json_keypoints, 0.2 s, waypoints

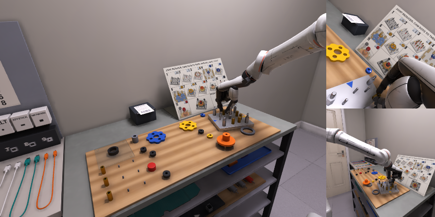R 612 -326 859, 7 1 -100, 100 0 7, 0, tips 22 52 176, 23 81 178, 9 64 89, -14 61 79, -31 60 72. Base. Camera 187 414 1257, 71 -56 -42, -65 -76 -8
{"arm": {"points": [604.1, -326.8, 978.5, 602.5, -326.0, 858.1, 622.4, -326.0, 859.5], "thumb": [21.6, 52.0, 176.0], "index": [22.7, 80.9, 177.6], "middle": [9.2, 64.3, 89.0], "ring": [-14.3, 61.2, 79.4], "little": [-31.1, 59.5, 72.0]}, "base": [0.0, 0.0, 0.000]}

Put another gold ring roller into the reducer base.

{"arm": {"points": [603.9, -326.9, 980.9, 601.7, -326.1, 860.4, 622.8, -326.1, 861.9], "thumb": [21.6, 51.0, 176.0], "index": [22.4, 82.6, 178.0], "middle": [9.1, 63.9, 88.8], "ring": [-14.7, 60.9, 79.4], "little": [-30.0, 58.6, 72.7]}, "base": [-0.2, -0.4, 0.000]}
